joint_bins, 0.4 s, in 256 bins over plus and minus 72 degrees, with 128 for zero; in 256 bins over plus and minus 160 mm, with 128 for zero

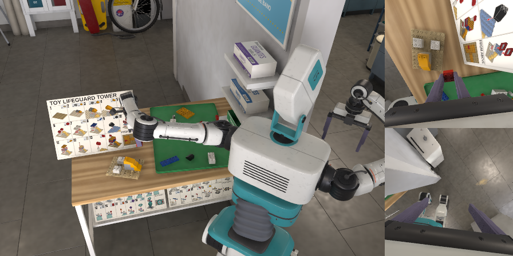R joints 107 42 -65 116 -61 115 -97, 330 -174 303, 0 0 -100, 0 -100 0, 128. L joints 71 140 -90 90 -68 79 77, 29 676 103, 8 -9 -99, 77 64 0, 30. Torso joints 262. Base. Camera -912 -221 1246, 65 41 -64, 54 -84 2

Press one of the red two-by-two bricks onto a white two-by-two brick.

128 128 128 128 128 128 128 255 135 136 120 108 125 135 82 0 129 128 128 128
